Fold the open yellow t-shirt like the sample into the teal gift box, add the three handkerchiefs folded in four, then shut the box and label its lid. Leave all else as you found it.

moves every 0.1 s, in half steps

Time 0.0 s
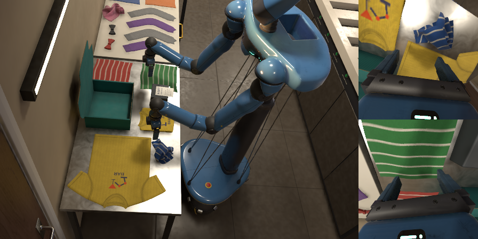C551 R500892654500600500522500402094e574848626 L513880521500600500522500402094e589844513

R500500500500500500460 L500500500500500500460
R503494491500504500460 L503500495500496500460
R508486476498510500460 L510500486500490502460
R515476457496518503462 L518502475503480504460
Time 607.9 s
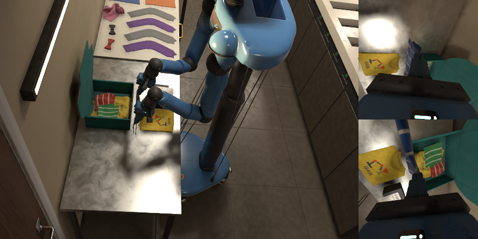C551 R487849565466594499406466502002e558831614 L487849515465593500407465496002e577835523

R464486541490500497500 L476478544507474507500
R462486543488500499500 L474476546509472509500
R462490541488500499500 L474478546509472507500
R467494535490500497500 L476482542512472505500
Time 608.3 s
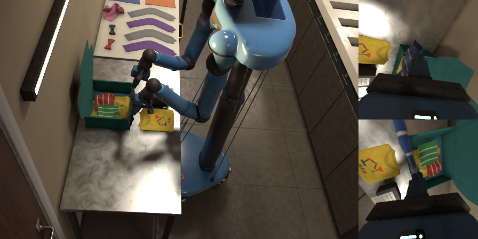C551 R479847574468594491405468504002e555831617 L482844525460592497412461475002e572835523

R469498532492500497500 L477484538514472503500
R471500530492500499500 L477484536514472501500
R472500528490500499500 L475484534516472501500
R474500526490500497500 L475486534516474501500
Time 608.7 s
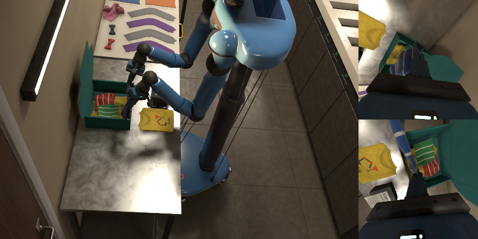C551 R472846580470594485405470506002e552831619 L476841533459591498420463452002e565834524

R474498524490500497500 L475486532516474501500
R474498522490500497500 L475488532516472501500
R474500520492500497500 L475488530516472501500
R474500518492500499500 L478490528514472501500
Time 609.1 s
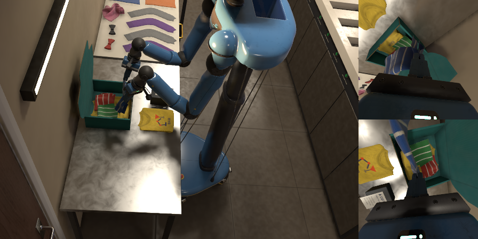C551 R466846585472594478404473508002e549830621 L471838540458591500433469432002e558833526

R475500516490500499500 L478492528516472501500
R475502514488500497500 L480494526516474499500
R475506512488500497500 L480492526516474497500
R473510510490500497500 L478492526516474497500
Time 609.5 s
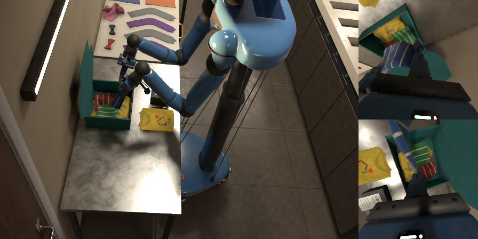C551 R461847588474592470403476510002e545829623 L466837546459591502449479417002e552831529

R473512510490502497500 L478494524516474497500
R473512508490502497500 L480494522516474497500
R475514508490500499500 L480494522516472497500
R475514508488500499500 L480494522518472498500
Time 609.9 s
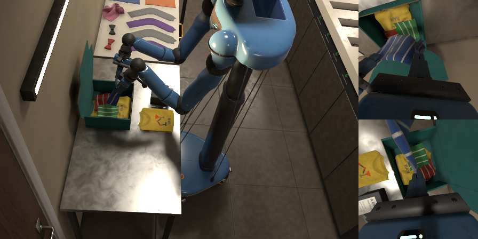C551 R455850590476590464403479512002e542828624 L461836551460591505467491406002e546830531

R477514506488500497500 L480496522518474498500
R476512504488500497500 L480496522516476497500
R476514502488500497500 L482498523517476493500
R476514504488500497500 L482498525519476492500
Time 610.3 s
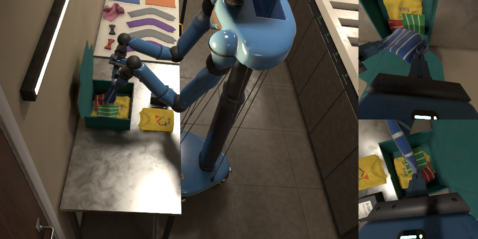C551 R449854591478587455402483514002e538826626 L457835556461592509486504401002e542828532

R476514504488500497500 L482498525519476492500
R476516502488502497500 L480498522519476492500
R476516502488502497500 L482498523519476492500
R478514500486500497500 L482498521521476492500
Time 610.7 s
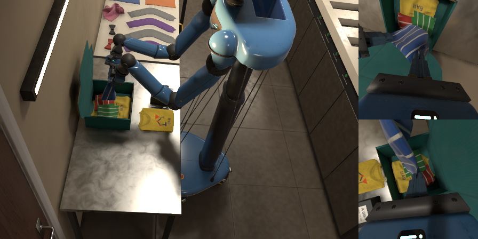C551 R444857592480583448402487516002e533824628 L452835561465593515506519402002e536825534

R482512500486500497500 L484498519521476492500
R486510501488500499500 L487498517519478490500
R488510501490500499500 L489498513515478489500
R490508501492500497500 L489500509513476487500
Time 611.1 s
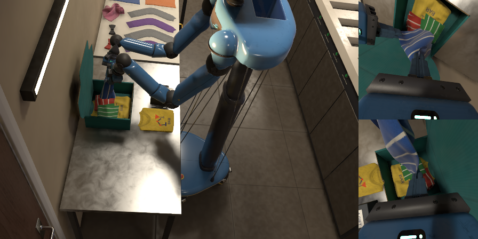C551 R440860592482578440402490517002e530822629 L449835565469592522524531408002e533823534

R492506499494500498500 L491500507511474485500
R492508499494502499500 L491500507509474483500
R492508499494502499500 L491500507509474483500
R492508499494500498500 L493500507509476483500
